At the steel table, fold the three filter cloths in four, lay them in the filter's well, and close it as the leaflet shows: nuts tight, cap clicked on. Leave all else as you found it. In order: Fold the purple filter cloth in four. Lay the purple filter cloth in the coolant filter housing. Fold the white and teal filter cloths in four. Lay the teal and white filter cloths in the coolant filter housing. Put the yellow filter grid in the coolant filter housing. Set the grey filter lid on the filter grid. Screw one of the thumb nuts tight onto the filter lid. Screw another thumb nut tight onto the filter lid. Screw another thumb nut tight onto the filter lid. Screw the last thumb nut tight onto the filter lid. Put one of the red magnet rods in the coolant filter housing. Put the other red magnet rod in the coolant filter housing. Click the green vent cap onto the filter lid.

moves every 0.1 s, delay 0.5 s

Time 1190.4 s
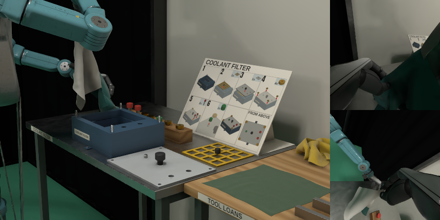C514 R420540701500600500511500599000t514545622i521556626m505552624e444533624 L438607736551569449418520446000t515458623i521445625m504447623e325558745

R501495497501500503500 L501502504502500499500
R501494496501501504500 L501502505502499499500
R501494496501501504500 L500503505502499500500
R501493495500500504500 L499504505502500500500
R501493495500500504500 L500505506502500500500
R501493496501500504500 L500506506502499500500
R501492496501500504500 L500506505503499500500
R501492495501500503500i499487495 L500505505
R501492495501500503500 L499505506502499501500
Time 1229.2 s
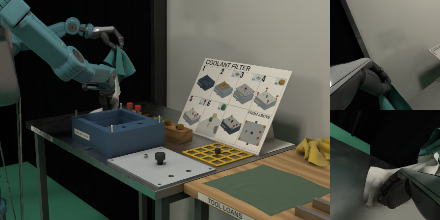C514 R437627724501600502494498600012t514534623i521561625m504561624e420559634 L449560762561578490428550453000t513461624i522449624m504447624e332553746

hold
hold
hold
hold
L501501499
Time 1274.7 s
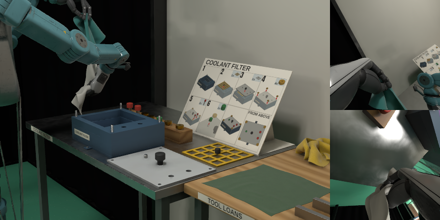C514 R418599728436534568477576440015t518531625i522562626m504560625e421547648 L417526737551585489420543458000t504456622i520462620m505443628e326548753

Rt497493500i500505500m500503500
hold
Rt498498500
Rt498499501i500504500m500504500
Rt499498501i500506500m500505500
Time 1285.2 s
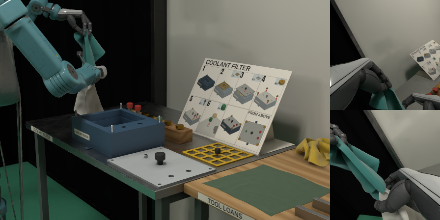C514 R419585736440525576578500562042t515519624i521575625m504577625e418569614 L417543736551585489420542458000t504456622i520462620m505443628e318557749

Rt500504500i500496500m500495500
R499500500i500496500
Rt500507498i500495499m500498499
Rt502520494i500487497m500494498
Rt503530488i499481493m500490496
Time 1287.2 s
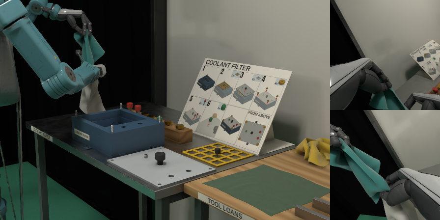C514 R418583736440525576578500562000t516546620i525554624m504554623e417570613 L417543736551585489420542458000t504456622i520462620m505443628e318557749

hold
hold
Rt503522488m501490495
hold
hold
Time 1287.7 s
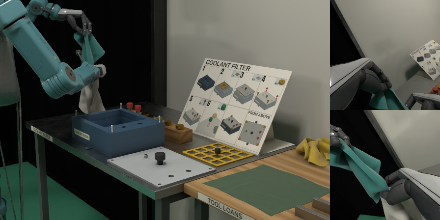C514 R418583736440525576578500562000t516547621i529552624m504554624e417570613 L417543736551585489420542458000t504456622i520462620m505443628e318557749

hold
hold
Ri491484492
hold
hold
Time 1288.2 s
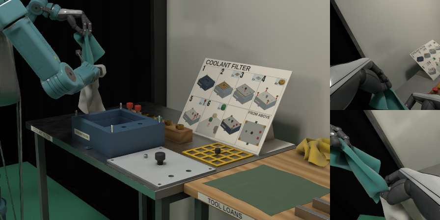C514 R418583736440525576578500562000t516547621i529552624m504554624e417570613 L417543736551585489420542458000t504456622i520462620m505443628e318557749

Ri497480491
Ri498479490
hold
Rm501490495
hold
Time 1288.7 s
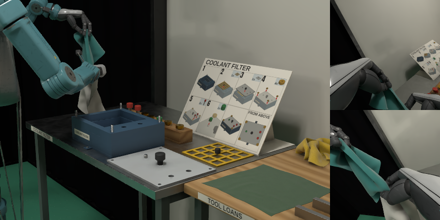C514 R418583736440525576578500562000t515547621i522555625m504553624e417570613 L417543736551585489420542458000t504456622i520462620m505443628e318557749

Ri496480490
hold
Rt504523488
hold
hold
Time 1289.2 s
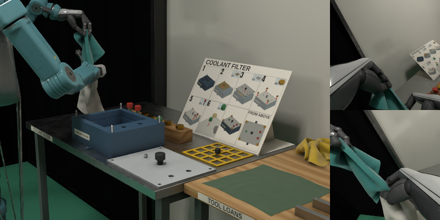C514 R418583736440525576578500562000t516547621i523554625m504554625e417570613 L417543736551585489420542458000t504456622i520462620m505443628e318557749

Ri497479490
hold
L500498500
L500495500
L500492500
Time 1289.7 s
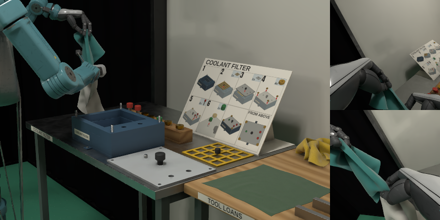C514 R418583736440525576578500562000t515547621i522555625m503554625e417570613 L417543736551585489420542458000t504456622i520462620m505443628e318557749

L500493500
hold
hold
hold
hold
hold
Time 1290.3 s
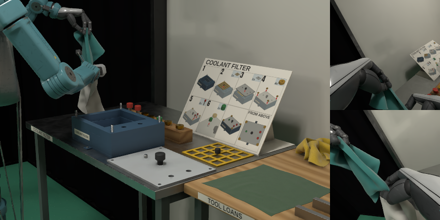C514 R418583736440525576578500562000t516547621i524555625m503554625e417570613 L417541736551585489420542458000t504456622i520462620m505443628e318556750

hold
L499494500
L499490500
L500491500
hold
Rm502490495
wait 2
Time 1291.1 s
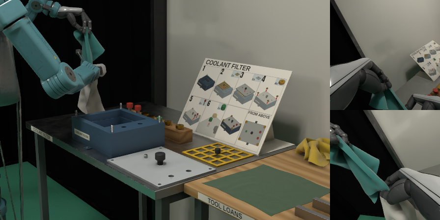C514 R418583736440524576578500562000t516547621i524555625m503554625e417570613 L417540736551585488420542458000t504456622i520462620m505443628e319556750

hold
hold
L499492501
L499488501
L499490500
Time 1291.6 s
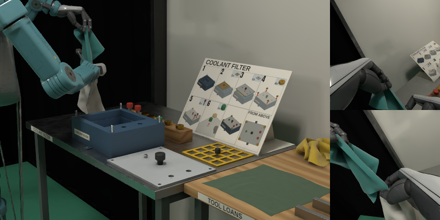C514 R418582736440524576578500562000t517547621i524555625m505554625e417570613 L417539735551585488420542458000t504456622i520462620m505443628e320555750

L499493500
R499508498499500500500
hold
hold
hold
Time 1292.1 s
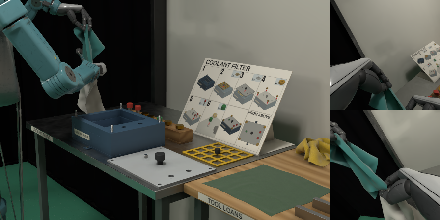C514 R419582736440524576578500562000t517547621i524556626m505554625e417570613 L417537736551585488420542458000t504456622i520462620m505443628e321554751

hold
hold
L499491500
L499487500
hold
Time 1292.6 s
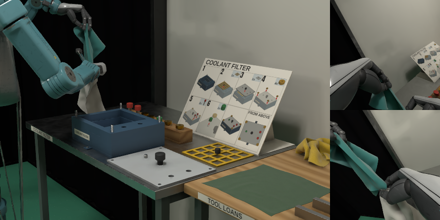C514 R419581736440524576578500562000t517547621i524556626m505554625e417570613 L417537736551585488420542458000t504456622i520462620m505443628e321554751

hold
Ri495475488
hold
hold
hold
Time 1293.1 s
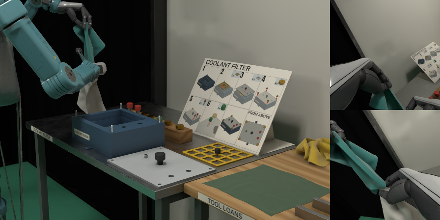C514 R419581736440524576578499562000t519547621i525558626m505552624e417570613 L417535735551585488420542458000t504456622i520462620m505443628e322553751

hold
L499490501
L499486501
L499487500
hold
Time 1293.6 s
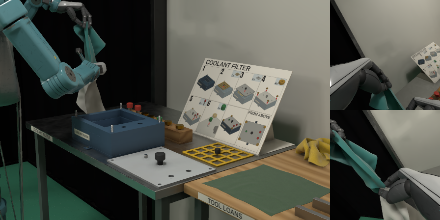C514 R419581736440523576578499562000t520548621i522558626m505549623e417570613 L417535735551585488420542458000t504456622i520462620m505443628e322553751

hold
hold
hold
hold
hold
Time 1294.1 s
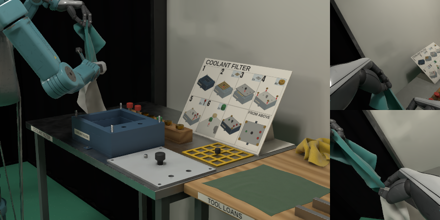C514 R419580736440523577579498562000t521548621i522558626m505549623e417570613 L418533736551585488420542458000t504456622i520462620m505443628e323552752

L498488501
L498484501
hold
hold
L498489500
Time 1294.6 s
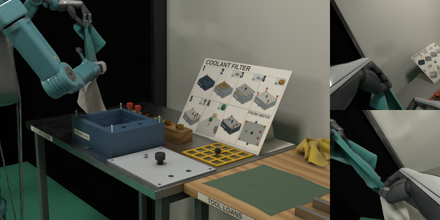C514 R419580736440523577579498562000t521548621i522558626m505549623e417570613 L418533735551585488420542458000t504456622i520462620m505443628e323552752

hold
hold
hold
hold
hold
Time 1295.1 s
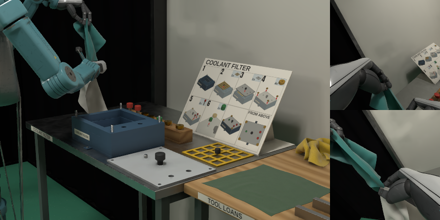C514 R419579736440522577579498562000t522548621i522558626m505549623e417570613 L417532736551585488420542458000t504456622i520462620m505443628e324551752

hold
hold
hold
hold
hold
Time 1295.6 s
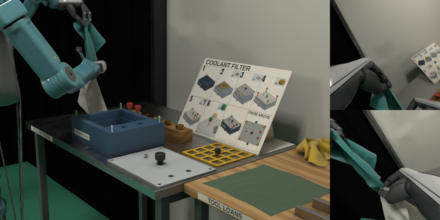C514 R419579736440522577579498562000t522548621i522558626m505549623e417570613 L417532735551585488420542458000t504456622i520462620m505443628e324551752

hold
L499489501
L499486501
L498483501
L498483501
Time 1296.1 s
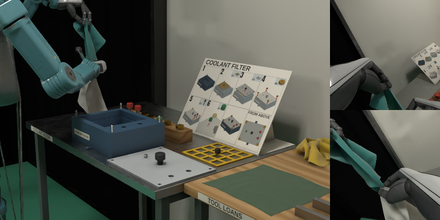C514 R419579736440522577579498562000t522548621i522558626m505549623e417570613 L417532735551585488420542458000t504456622i520462620m505443628e324551752

hold
hold
hold
hold
hold
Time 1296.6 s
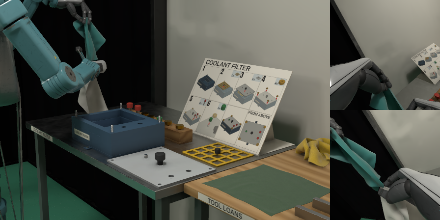C514 R419579736440522577579498562000t522548621i522559626m505549623e417570613 L417530735551585488420542458000t504456622i520462620m505443628e325550752

hold
L499488500
L499485500
L498485501
L498488501
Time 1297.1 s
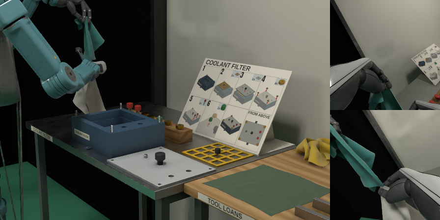C514 R419580736440523577578498562000t523549621i522560627m505545620e417570613 L417529735551585488420542458000t505455622i520464619m505443629e325550752

Lm500516491
hold
hold
hold
hold
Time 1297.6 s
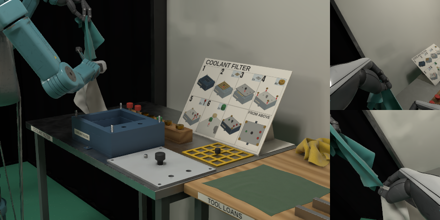C514 R419579736440522577579498562000t524549621i522560626m505545620e417570613 L417528735550586488419541457000t505455622i520464619m505443629e326549753

L498485501
L498482501
L499483500
Ri498473488
hold
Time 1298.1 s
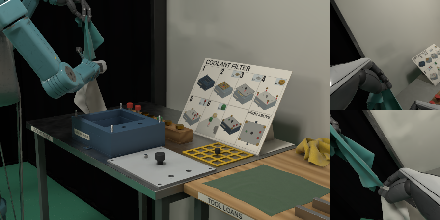C514 R419579736440522577579498562000t523549621i522560626m505545620e417570613 L417528735550586488420541457000t505455622i520464619m505443629e326549753

hold
hold
hold
hold
hold
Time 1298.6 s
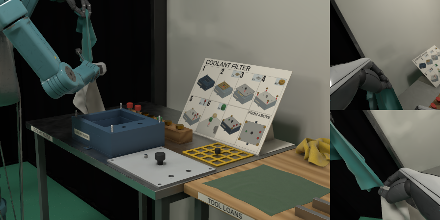C514 R419581736440523576578499562000t523549621i521560626m505544620e417570613 L417524735551585488420542458000t509453622i519465618m504442629e328547753

hold
hold
hold
hold
hold
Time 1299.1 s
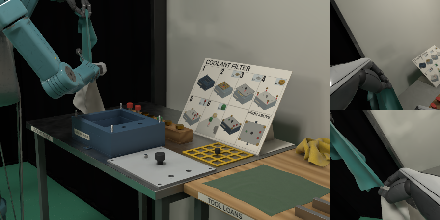C514 R419581736440524576578499562000t523549621i521560626m505544620e417570613 L417524735551585488420542458000t509453622i519465618m504442629e328547753

hold
hold
hold
hold
hold
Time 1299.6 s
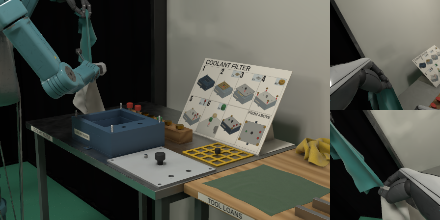C514 R419581736440524576578499562000t523549621i521560626m505544620e417570613 L417524735551585488420542458000t509453622i519465618m504442629e328547753

hold
hold
hold
hold
hold
